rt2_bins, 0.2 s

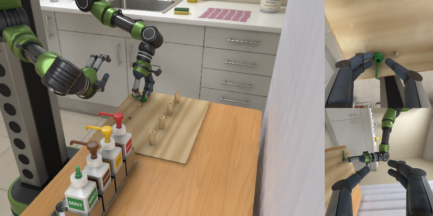R 389 -173 999, -1 100 0, 0 0 100, 40, tips 0 -29 145, 12 28 146, -12 28 146. L 430 48 800, 1 0 -100, -26 -97 0, 28, tips 0 23 146, 12 -22 147, -12 -22 147. Base. Camera 856 -996 1394, -27 82 -50, 95 32 1

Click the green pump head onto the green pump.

0 128 128 128 128 128 128 175 128 128 128 128 128 128 128 128 128 128 128 126 128 128 128 198 128 128 128 128 128 128 128 128 128 128 128 128
